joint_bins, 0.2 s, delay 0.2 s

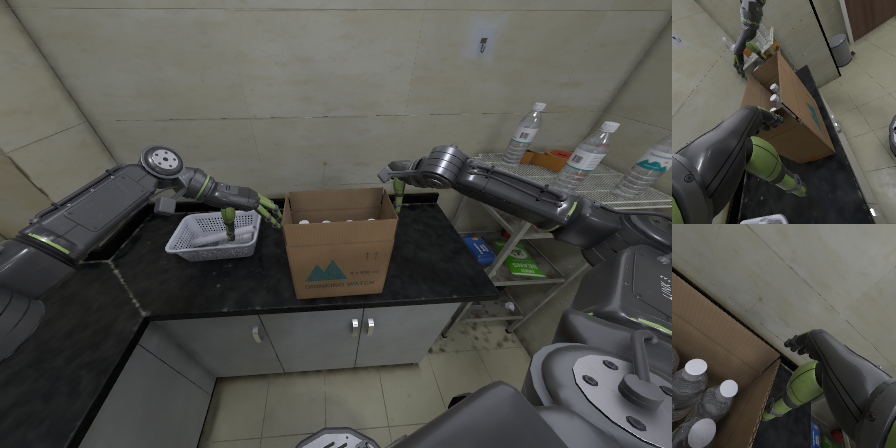R joints 71 77 -63 114 47 -64 56, 535 -392 1097, 30 -6 -95, 93 -21 30, 96, tips 15 -12 123, 21 105 124, 4 106 125, -12 107 122, -27 101 104. L joints 87 15 -77 57 119 -74 -61, 557 -15 1071, -2 -14 -99, 14 98 -14, 96, tips 15 12 123, 21 -104 125, 4 -106 126, -13 -107 122, -27 -101 104. Torso joints 467. Base. Head -23 41. Camera 102 -36 1445, 70 -30 -65, -40 -92 0

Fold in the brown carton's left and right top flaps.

127 118 127 129 120 120 135 255 128 128 128 128 128 128 128 128 128 128 128 128 128 128 128 127 121 128 127 125 132 132 255 128 128 128 128 128 128 128 128 128 128 128 128 128 128 128 128 128 128 128 128 128
